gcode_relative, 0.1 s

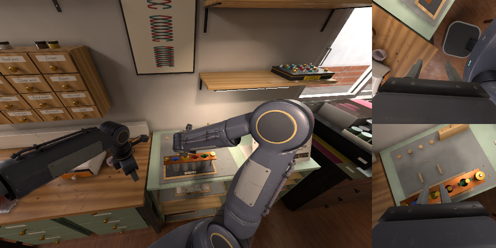R 436 -261 196, 43 -34 -83, -64 -76 -2, 26. L 403 19 244, 0 0 -100, -99 -14 0, 60. Base. Camera 47 -41 737, 68 -37 -63, -48 -88 0

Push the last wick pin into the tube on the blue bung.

T1 G91 G1 X13.0 Y-23.5 Z2.8 A-0.1 B-0.2 C1.4 S26.5
